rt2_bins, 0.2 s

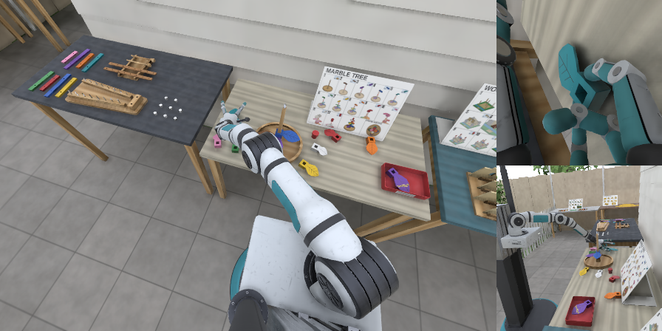R 767 469 747, 81 8 -58, -53 53 -66, 85, tips 0 -107 139, 23 -8 147, -12 -17 93, -15 20 147, -97 -32 140. Camera 7 205 1649, 47 11 -88, 23 -97 0

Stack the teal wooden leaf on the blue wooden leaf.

0 128 127 147 128 128 127 141 128 128 128 128 128 128 128 128 128 128 128 128 128 128 128
